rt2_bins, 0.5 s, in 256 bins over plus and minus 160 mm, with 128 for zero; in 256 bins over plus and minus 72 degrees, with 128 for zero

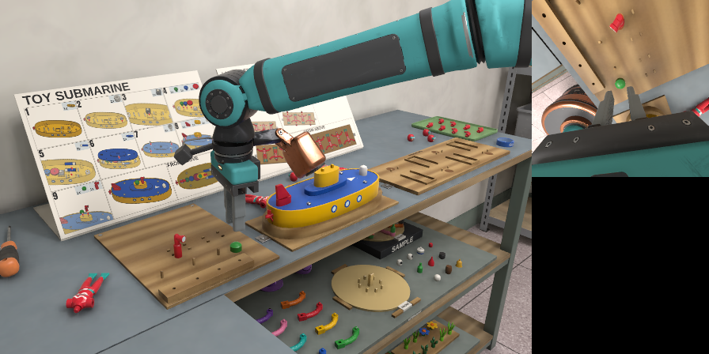R 720 132 62, 0 0 -100, 84 -54 0, 24. Base. Camera 255 755 460, 50 -78 -38, -84 -54 -1

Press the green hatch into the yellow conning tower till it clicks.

0 128 128 101 128 128 128 180 128 128 128
